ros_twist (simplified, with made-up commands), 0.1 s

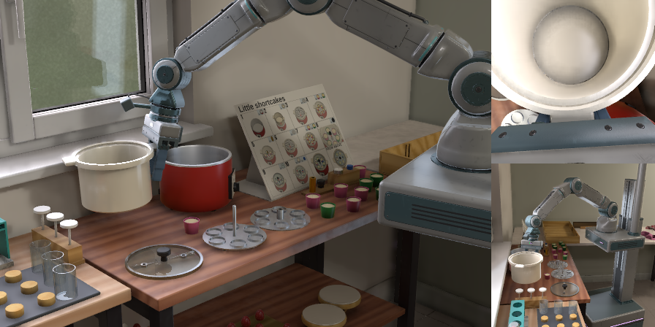R 693 257 806, 12 21 -97, 86 -52 -1, 42. Base. Camera -371 1484 1343, 53 -79 -31, -83 -55 -1

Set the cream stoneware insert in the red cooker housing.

twist: {linear: {x: -0.045, y: 0.012, z: 0.039}, angular: {x: 0.01, y: 0.05, z: -0.70}}
gripper: {position: 0.031}
cmd_vel: {linear: {x: 0.000, y: 0.000}, angular: {z: 0.00}}
